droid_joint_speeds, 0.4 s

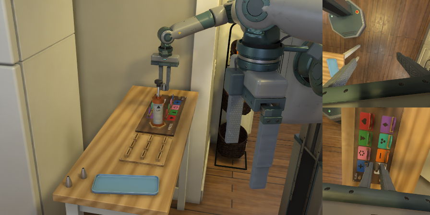R joints 96 100 -116 105 -96 71 -66, 346 -667 901, 0 0 -100, 95 -31 0, 21. L joints 5 108 16 131 -62 94 -136, 352 433 1214, 0 0 -100, 0 100 0, 128. Torso joints 780. Base. Camera 564 932 1548, -12 -90 -42, -99 11 3

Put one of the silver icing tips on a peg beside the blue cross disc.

[0.00, 0.22, -0.23, -0.28, 0.03, -0.26, -0.48, 1.00, -0.02, 0.00, 0.00, 0.00, -0.01, -0.01, 0.00, 0.00, 0.003, 0.000, 0.000, 0.000]
